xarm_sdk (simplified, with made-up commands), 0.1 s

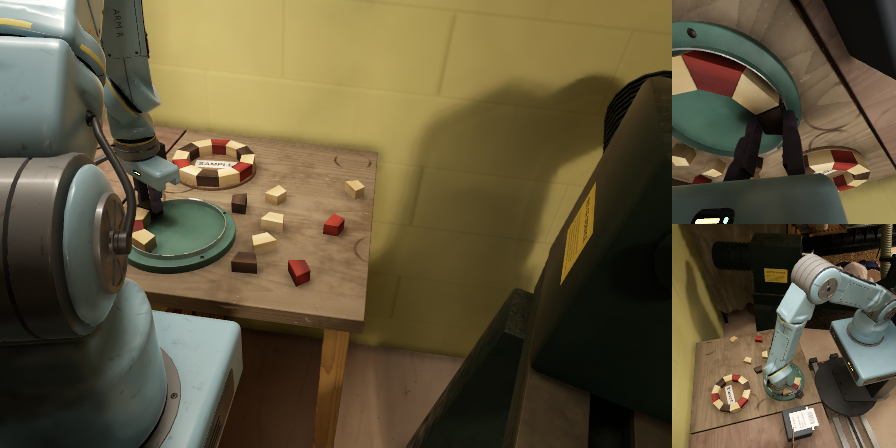R 507 152 43, 0 0 -100, 50 87 0, 24. Camera -157 -213 513, 81 4 -58, 11 -99 8
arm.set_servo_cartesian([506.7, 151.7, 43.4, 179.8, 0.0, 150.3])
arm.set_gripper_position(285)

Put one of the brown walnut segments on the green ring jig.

arm.set_servo_cartesian([506.7, 151.9, 40.3, 179.9, 0.0, 150.2])
arm.set_gripper_position(0)
